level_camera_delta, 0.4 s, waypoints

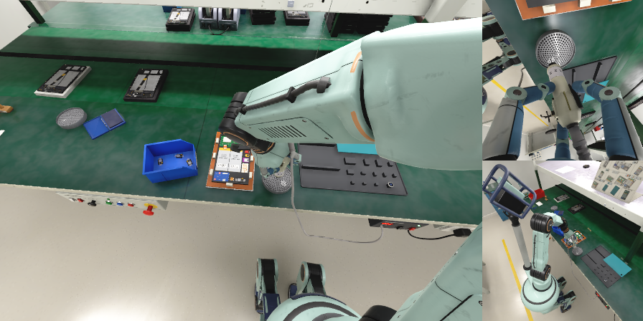R 114 483 296, 43 88 19, 59 -43 68, 34, tips 0 -22 146, 22 13 145, -24 14 146. Base. Head 5 58. Camera 636, 0 85 53, 100 0 0

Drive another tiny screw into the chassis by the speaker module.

R525522499500500499485t500503499i495497498m508494497 B500500500
